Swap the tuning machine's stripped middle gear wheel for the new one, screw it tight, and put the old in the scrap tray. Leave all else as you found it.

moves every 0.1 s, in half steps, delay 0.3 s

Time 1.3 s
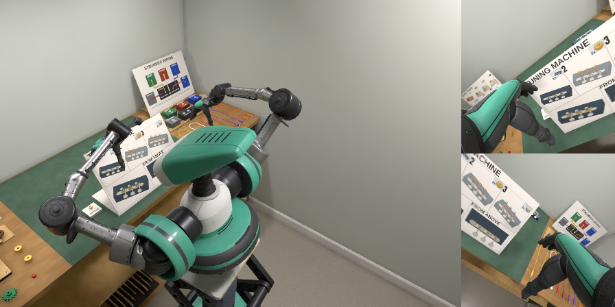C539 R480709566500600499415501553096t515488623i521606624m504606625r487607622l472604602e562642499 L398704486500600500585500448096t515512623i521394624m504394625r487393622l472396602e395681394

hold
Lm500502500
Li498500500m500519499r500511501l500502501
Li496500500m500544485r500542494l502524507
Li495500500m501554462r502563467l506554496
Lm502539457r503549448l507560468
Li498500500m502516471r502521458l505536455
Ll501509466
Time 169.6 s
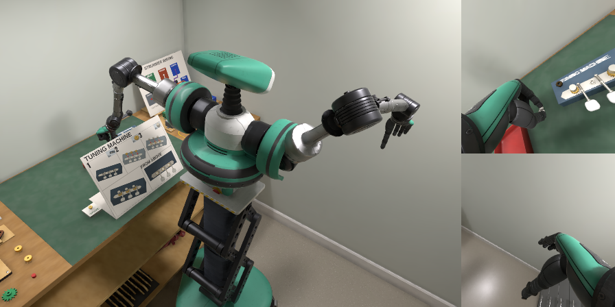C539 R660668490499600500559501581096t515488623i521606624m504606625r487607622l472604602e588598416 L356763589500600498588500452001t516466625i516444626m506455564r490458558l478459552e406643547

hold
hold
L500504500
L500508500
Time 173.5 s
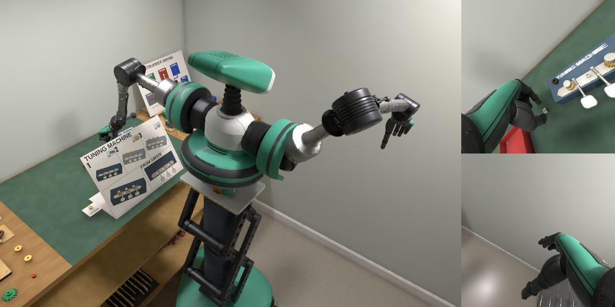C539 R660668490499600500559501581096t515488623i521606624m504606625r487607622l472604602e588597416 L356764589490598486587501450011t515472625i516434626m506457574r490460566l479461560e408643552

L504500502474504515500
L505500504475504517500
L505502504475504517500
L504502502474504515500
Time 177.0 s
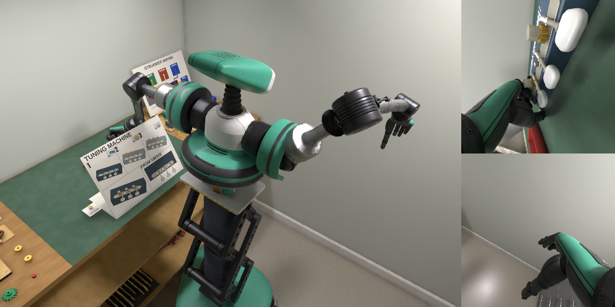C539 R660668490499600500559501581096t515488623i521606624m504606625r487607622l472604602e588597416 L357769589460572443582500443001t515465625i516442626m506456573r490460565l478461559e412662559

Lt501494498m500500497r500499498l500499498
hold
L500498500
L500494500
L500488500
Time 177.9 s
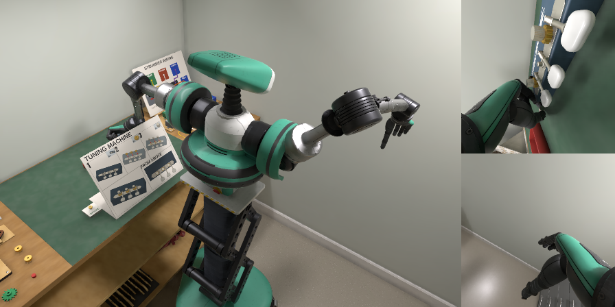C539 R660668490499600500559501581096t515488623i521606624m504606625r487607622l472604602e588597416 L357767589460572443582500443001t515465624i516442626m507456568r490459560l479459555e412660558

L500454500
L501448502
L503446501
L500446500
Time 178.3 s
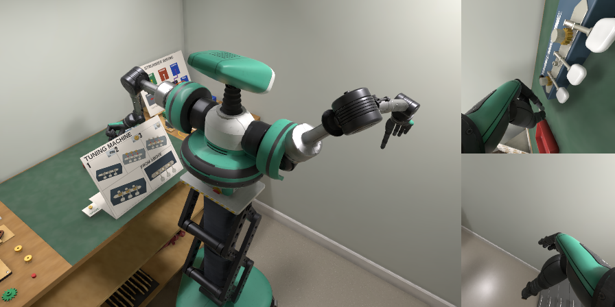C539 R660668490499600500559501581096t515488623i521606624m504606625r487607622l472604602e588597416 L357759589460572443582501443001t515465624i516442626m507456568r490459560l479459555e411653558

L500450500
L500464500
L500484500
hold
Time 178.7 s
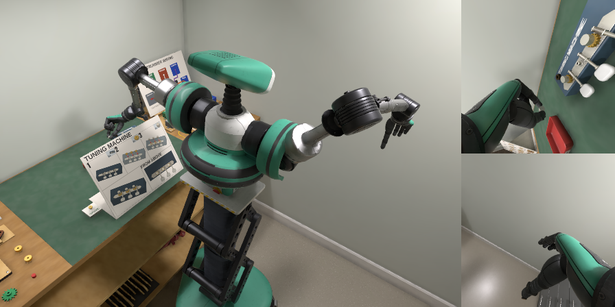C539 R660668490499600500559501581096t515488623i521606624m504606625r487607622l472604602e588597416 L357749589460572443582501443001t515465624i516442626m507456568r490459560l479459555e411645556

hold
hold
hold
L499496505510498494500
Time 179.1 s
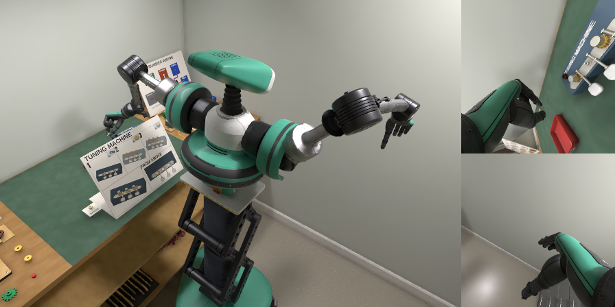C539 R660668490499600500559501581096t515488623i521606624m504606625r487607622l472604602e588597416 L357746589460572443582500443001t515465624i516442626m507456568r490459560l479459555e411641555

L497494511520496486500
L496492514527496482500
L496494514528496481500
L497494515531496482500
L496494516533496481500
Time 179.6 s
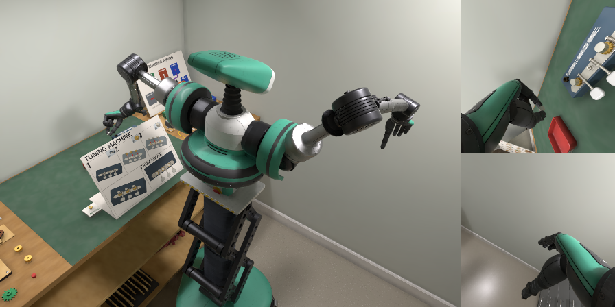C539 R660668490499600500559501581096t515488623i521606624m504606625r487607622l472604602e588597416 L357746591466579449583500445001t515465624i516442626m507456568r490459560l479459555e411638553

L496494516532496479500
L496494514530496480500
L496494514528496484500
L497496511522498487500
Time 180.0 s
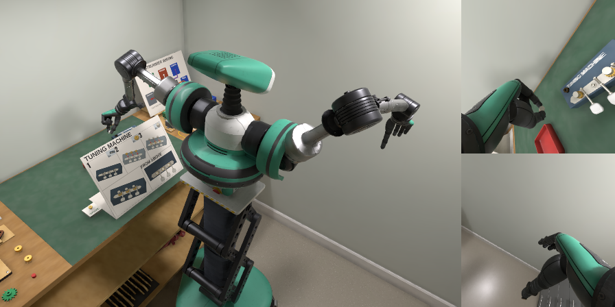C539 R660668490499600500559501581096t515488623i521606624m504606625r487607622l472604602e588597416 L357745595477591465584501447001t515465624i516442626m507456568r490459560l479459555e410634551

L497498506514498492500
hold
hold
L499498503505502493500t502493499
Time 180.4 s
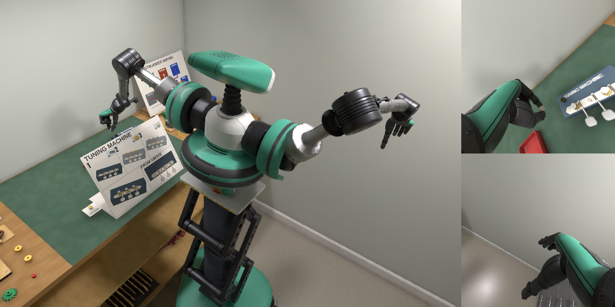C539 R660668490499600500559501581096t515488623i521606624m504606625r487607622l472604602e588597416 L356745598490598483586500449001t515465624i516442626m507456568r490459560l479459555e409631547

L497496502513504486500
L494496501518506483500
L497498502519506482500
L495498503518504480500
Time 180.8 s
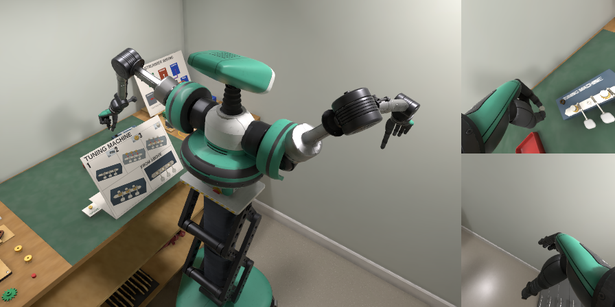C539 R660668490499600500559501581096t515488623i521606624m504606625r487607622l472604602e588597416 L356745599494599488586499448001t515465625i516442626m507456568r490459560l479459555e409631546

L495496503518504480500e519498533
L493496504519506482500e521504541
L497498502518506480500e512512528
L496498505519504482500
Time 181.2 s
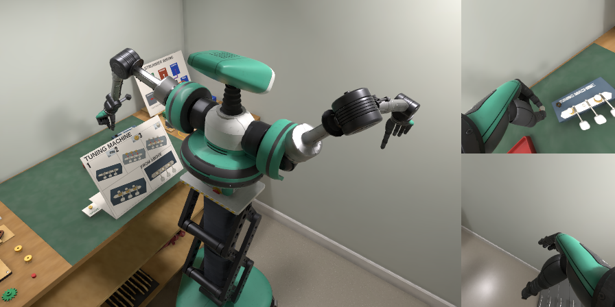C539 R660668490499600500559501581096t515488623i521606624m504606625r487607622l472604602e588598416 L356744600508600501583494445001t516465625i516442626m507456568r490459560l479459555e410630548

L495498503518504480500
L495498503520504479500
L494500501521504481500
L495500503519504482500
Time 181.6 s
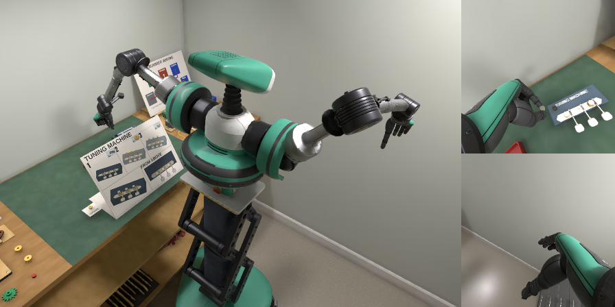C539 R660668490499600500559501581096t515488623i521606624m504606625r487607622l472604602e588598416 L355744601522597514580491441001t516465625i516442626m507456568r490459560l479459555e411634552

L493500504519506482500
L496500505518506483500
L498500504516504484500
L497500502510502489500
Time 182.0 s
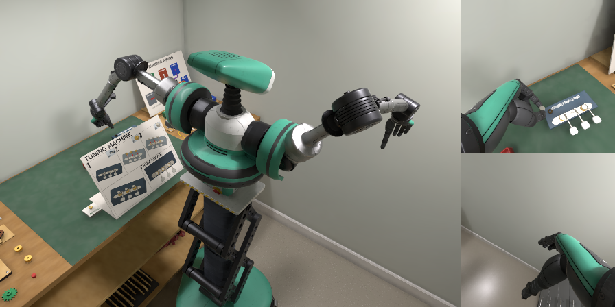C539 R660668490499600500559501581096t515488623i521606624m504606625r487607622l472604602e588598416 L355744602534591525577488437001t516465625i516442626m507456568r490459560l479459555e409638551

hold
hold
hold
L502514499505496504500
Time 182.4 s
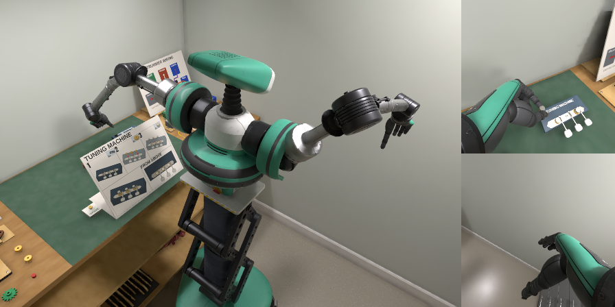C539 R660668490499600500559501581096t515488623i521606624m504606625r487607622l472604602e588598416 L354743603545583533573487433001t516465625i516442626m507456568r490459560l479459555e408646552

L502530499508492507500
L503538498511490507500t500493498
L501536497511492510500
L502532499510492508500
